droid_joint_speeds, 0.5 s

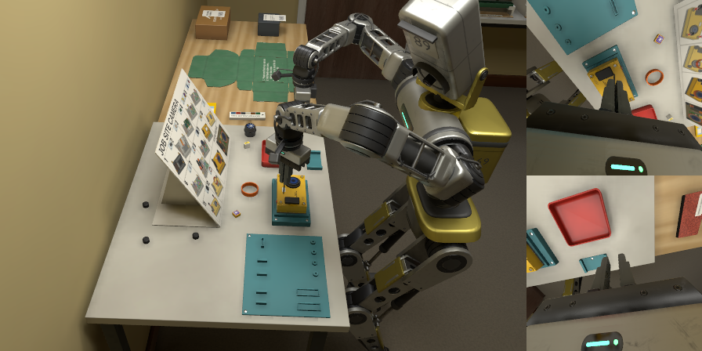R joints 103 69 -100 123 -85 89 -126, 360 -271 123, 0 0 -100, 0 -100 0, 16. L joints 128 16 -128 103 125 -62 117, 410 59 140, 0 -1 -100, 79 -62 0, 2. Torso joints 377. Base. Camera 476 947 942, 0 -75 -67, -100 -3 4

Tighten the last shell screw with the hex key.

[0.00, 0.00, 0.00, 0.00, 0.00, 0.00, 0.00, 0.85, -0.05, 0.04, -0.03, 0.01, -0.06, 0.02, 0.59, 1.00, 0.000, 0.000, 0.000, 0.000]
